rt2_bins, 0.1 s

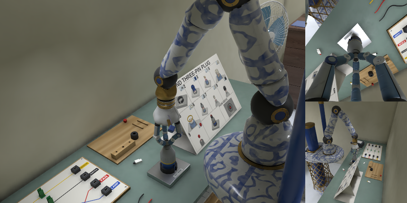R 367 103 155, 4 2 -100, 95 31 5, 12, tips 0 -14 146, 12 6 146, -13 7 146. Base. Camera -148 714 795, 58 -63 -51, -76 -64 -8

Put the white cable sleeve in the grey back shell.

0 128 128 128 128 128 132 255 128 124 130 133 131 131 124 131 131 128 128 128
